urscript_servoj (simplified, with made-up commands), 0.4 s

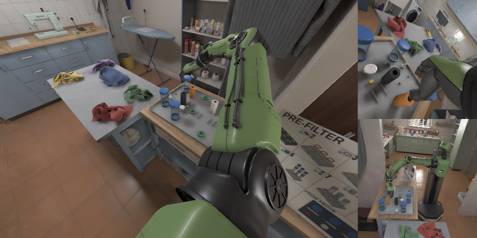R joints -47 116 52 47 91, 512 -623 152, 10 -15 -98, 90 43 2, 52, tips 15 14 124, 23 80 125, 6 80 125, -10 40 66. Torso joints 632. Base. Head -49 48. Camera 102 -59 565, 44 -50 -75, -75 -66 0
servoj([-0.8274, 2.0330, 0.9086, 0.8133, 1.5832])
rq_move(118)
set_thumb([0.015, 0.014, 0.124])
set_index([0.023, 0.080, 0.125])
set_middle([0.006, 0.080, 0.125])
set_ring([-0.010, 0.040, 0.066])
set_torso([0.632])
set_base([0.000, 0.000, 0.0000])
set_head([-0.8503, 0.8446])

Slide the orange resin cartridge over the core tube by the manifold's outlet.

servoj([-0.8703, 2.0031, 0.8837, 0.7103, 1.5604])
rq_move(117)
set_middle([0.007, 0.080, 0.125])
set_head([-0.8491, 0.8446])
